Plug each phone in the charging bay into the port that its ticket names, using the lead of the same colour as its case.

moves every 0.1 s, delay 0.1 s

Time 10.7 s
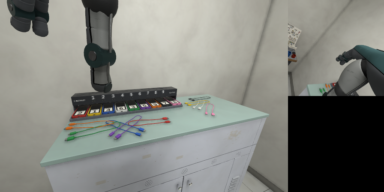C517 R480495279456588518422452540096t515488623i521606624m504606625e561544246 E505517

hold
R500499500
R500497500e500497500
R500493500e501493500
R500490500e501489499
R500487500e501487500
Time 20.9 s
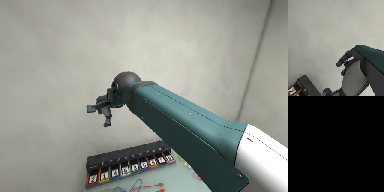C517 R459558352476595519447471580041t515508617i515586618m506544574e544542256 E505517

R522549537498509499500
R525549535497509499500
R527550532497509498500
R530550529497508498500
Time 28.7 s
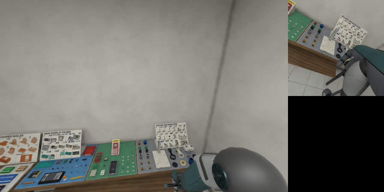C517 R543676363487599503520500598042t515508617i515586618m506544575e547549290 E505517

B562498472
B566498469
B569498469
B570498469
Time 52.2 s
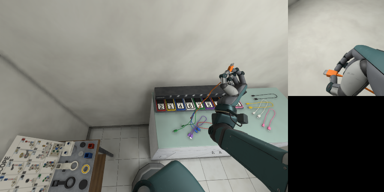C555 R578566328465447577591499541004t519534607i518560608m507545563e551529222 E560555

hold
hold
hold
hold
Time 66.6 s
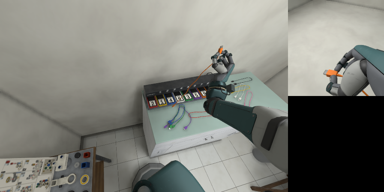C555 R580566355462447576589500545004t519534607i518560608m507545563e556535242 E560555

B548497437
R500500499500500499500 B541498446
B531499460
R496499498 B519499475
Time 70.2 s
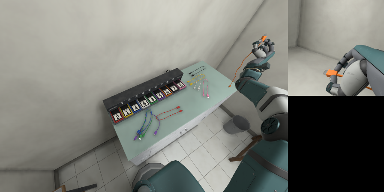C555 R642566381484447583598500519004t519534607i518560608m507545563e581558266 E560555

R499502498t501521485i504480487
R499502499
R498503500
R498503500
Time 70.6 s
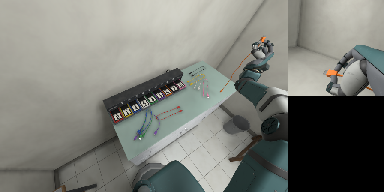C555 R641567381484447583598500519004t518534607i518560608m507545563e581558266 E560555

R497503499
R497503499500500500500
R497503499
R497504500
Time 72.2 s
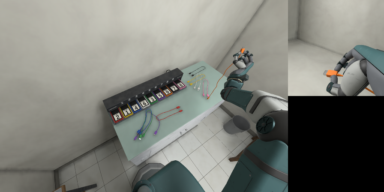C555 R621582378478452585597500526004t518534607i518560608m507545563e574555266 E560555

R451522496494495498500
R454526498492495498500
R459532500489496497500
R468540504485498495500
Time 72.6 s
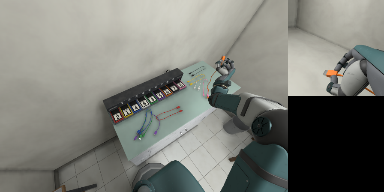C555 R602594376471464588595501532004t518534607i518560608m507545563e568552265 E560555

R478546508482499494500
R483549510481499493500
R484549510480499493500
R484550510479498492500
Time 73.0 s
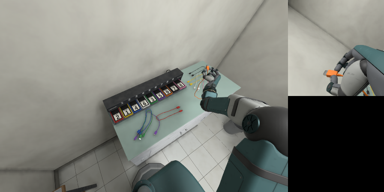C555 R594615380467491594595501533004t518534607i518560608m507545563e566555268 E560555

R485549510479497492500
R485549509480496493500
R485548510480496493500
R485547511480495492500
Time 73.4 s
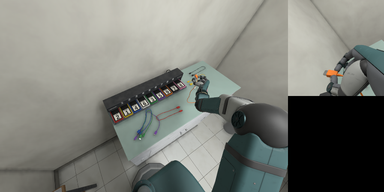C555 R588638384464523590593501537004t518534607i518560608m507545563e565559273 E560555

R484546513481494492500
R482544518483493492500
R481541522484492491500
R479539525484491491500
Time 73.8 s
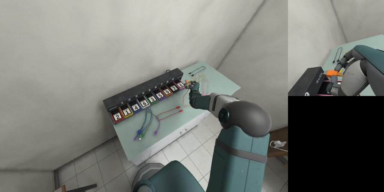C555 R580658392459549577588500547004t518534607i518560608m507545563e564568280 E560555

R480537525486491492500
R483530523490493494500
R486523521493495496500
R489516518497496498500
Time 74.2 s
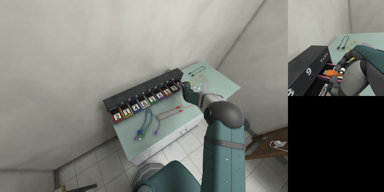C555 R572672401457564563583501556004t518534607i518560608m507545563e561580287 E560555

R490512516
R493509512500499500500
R496506509500499500500
R498503504t502520487i504479486
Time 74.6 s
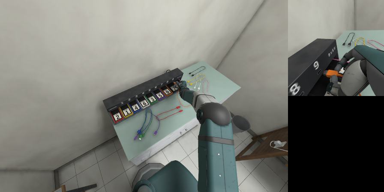C555 R569676407455565561581501558004t518534607i518560608m507545563e560587290 E560555

hold
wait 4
R501499500
hold
hold
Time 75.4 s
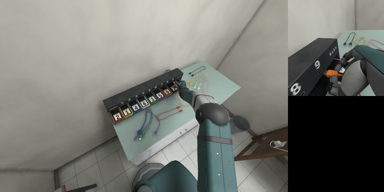C555 R569677407455565561581501559004t518534607i519560608m507545563e560587290 E560555

R501500500
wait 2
R499501503
R498503506501500500500
R498503506
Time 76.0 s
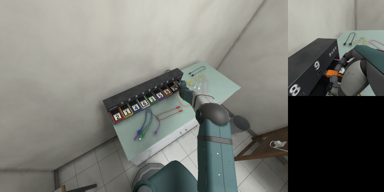C555 R569677408455565561581500559004t518534607i519560608m507545563e560589291 E560555

R498500505501500500500
R497499504
R497500503
R498500503500500500500
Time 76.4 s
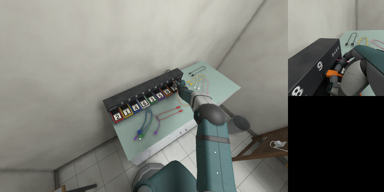C555 R568677410455564562581500559004t518534607i519560608m507545563e559591291 E560555

R498500503
hold
R499499502
hold
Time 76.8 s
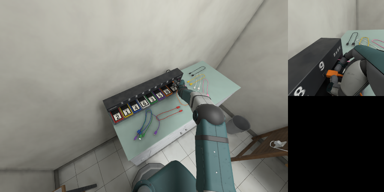C555 R567678411454564562581500559004t518534607i519560608m507545563e559591292 E560555

hold
R498500501
R497500500500499499500
R496499500
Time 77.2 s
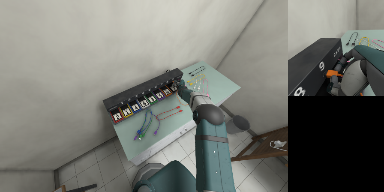C555 R567678411454564562581500559004t518534607i519560608m507545563e559591292 E560555

R495499500
R495500501t502520488i504480487
R494500503
R494500504500499500500
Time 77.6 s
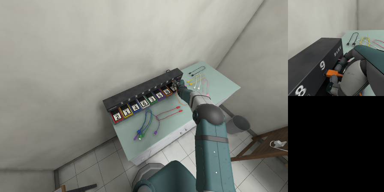C555 R566678411454564561580500560004t518534607i518560608m507545563e558591292 E560555

R494499506
R494499506
R493499507
R493500507
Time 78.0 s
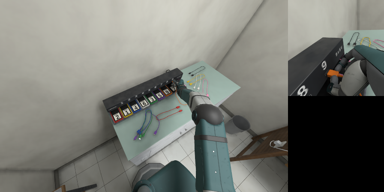C555 R565678412454564561580500560004t517534606i518560608m507545563e558592292 E560555

R493500506
R495500505
hold
hold
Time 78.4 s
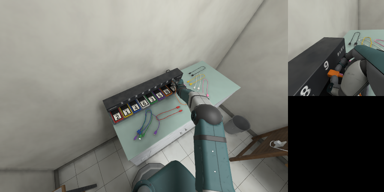C555 R564678413454564561580500560004t517534606i518560608m507545563e558593293 E560555

R497500502
R498500500t502515492i503485491
R498500500t501505498i501494498
R498500500t499499500i499501500
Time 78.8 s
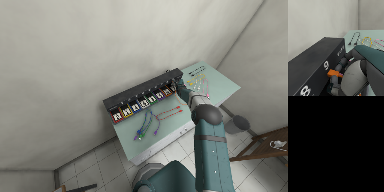C555 R565678412454564561580500560004t518534606i519560608m507545563e558592292 E560555

Rt499496502i499503500
Rt499494501i499505499
Rt500494499i499505499m500499505
R501500499t500498499m500500506
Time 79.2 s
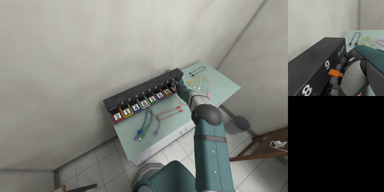C555 R565678412454564561580500560011t517529608i518564608m507545563e558592292 E560555

Ri500501500m500500506
R501498499t499494500i499506500m500500506
R503495496500501500500t498486505i498517507m500499506
R504490492t497484510i498515510m499500506
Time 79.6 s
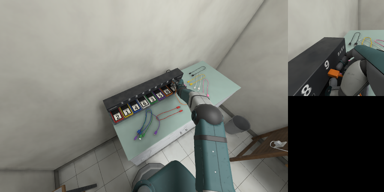C555 R565677412454564561580500560018t516524607i517570608m507544572e559591292 E560555

R506484489500501500500t498488508m499500503
R506480486i500505504m500501500
R500480480499500499500t500496502m500500499
R492483473498497497500
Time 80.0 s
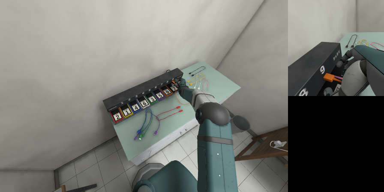C555 R567670407455565562581500559040t514510616i515585618m506544575e559581288 E560555

R478491466497493494500t501499501
R465499460496490492500
R458504457495488491500
R457505457495487491500
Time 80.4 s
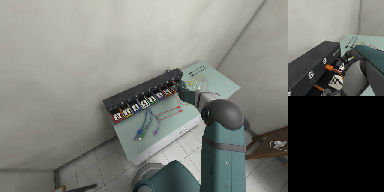C555 R558668391455571554574495567042t515508617i515586619m506544575e554568282 E560555

R457505457495487491500
R456505457496486490500
R455505457496485490500
R455506457496485491500
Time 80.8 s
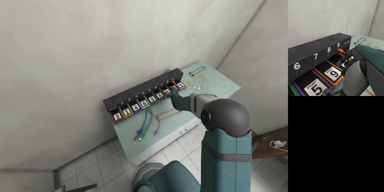C555 R541670373457580541559490580042t515508617i515586619m506544575e547559276 E560555

R456505457496484491500
R456505457497484491500
R455505457497483491500
R455505456497482491500
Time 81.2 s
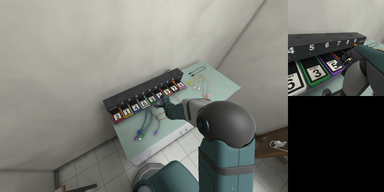C555 R524672354461588528538487592042t515508617i515586619m506544575e540553270 E560555

R455505456498482491500
R455505456498481491500
R455505456498480491500
R455505456499480491500
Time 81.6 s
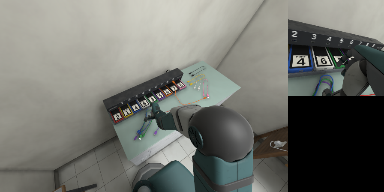C555 R506675335468593516511486598042t515508617i515586619m506544575e532549264 E560555

R455505456499479491500
R456504458500479491500
R463504464500482493500
R472503473500487495500
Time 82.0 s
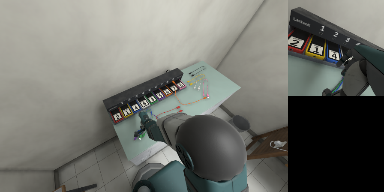C555 R490677318477597508480487597042t515508617i515586619m506544575e524547258 E560555

R483502485499493498500
hold
hold
hold
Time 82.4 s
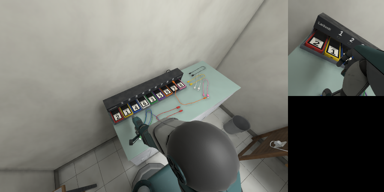C555 R485677313479598506471488595042t515508617i515586619m506544575e522547257 E560555

hold
hold
B502500500
B508500500
B518500500
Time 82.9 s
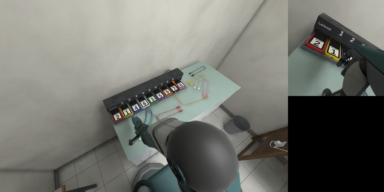C555 R485677313479598506471488595042t515508617i515586619m506544575e523547257 E560555

B528500501
B537500501
B544500501
B552500501
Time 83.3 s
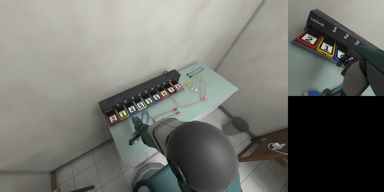C555 R485677313479598506471488595042t515508617i515586619m506544575e524547258 E560555

B558500501
B563500501
B567500501
B570500502
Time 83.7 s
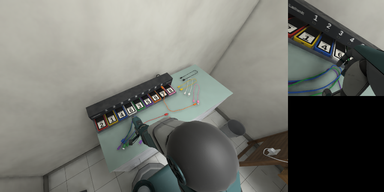C555 R484677312479598506471488595042t515508617i515586619m506544575e525547259 E560555

B571500502
B570500502
B569500501
B566500501
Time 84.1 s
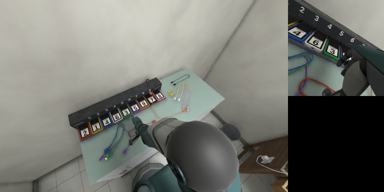C555 R484677312479598505471488595042t515508617i515586619m506544575e524547258 E560555

B563500501
B557500502
B550500501
B542500501
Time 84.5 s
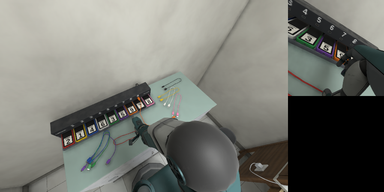C555 R484677312479598505471489595042t515508617i515586619m506544575e523547258 E560555

B534500501
B526500501
B516500500
hold
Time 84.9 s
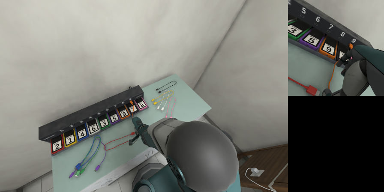C555 R484677312479598505471489595042t515508617i515586619m506544575e522547257 E560555

hold
hold
hold
hold
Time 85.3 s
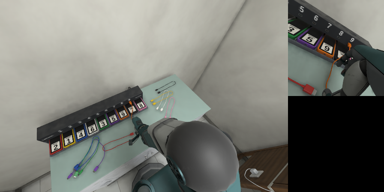C555 R485677313479598506471488595042t515508617i515586619m506544575e522547257 E560555

hold
hold
R493507497500498500500
R486515495500497500500
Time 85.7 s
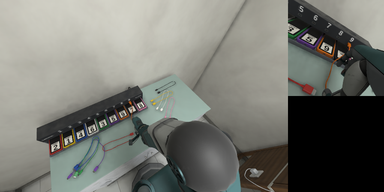C555 R484678312479598506471488595042t515508617i515586619m506544575e521548258 E560555

R481522494500496500500
R481524495500496501500
R487523496
R494519498
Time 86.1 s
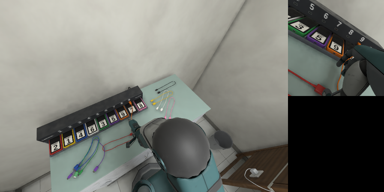C555 R477687310479598504466489593042t515508617i515586619m506544575e514556263 E560555

R499514498500499500500
R500510499t500502497i500497496
R498506503t500505500i500495500m500500499
R497506506499500499500t501511499i501490499m500500497
